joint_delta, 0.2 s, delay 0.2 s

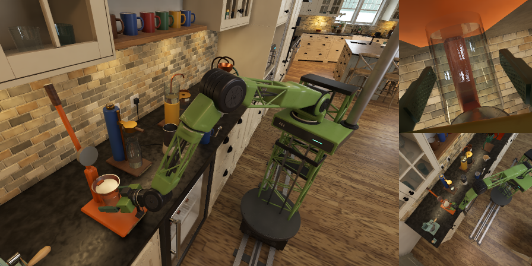R joints 7 71 81 60 -51 -26, 1112 -287 74, 55 -75 -37, 80 59 0, 92. Torso joints 907. Base. Camera 1228 360 816, -57 -60 -56, -75 65 6

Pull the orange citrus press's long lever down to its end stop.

R497497510499495507501 B500500500
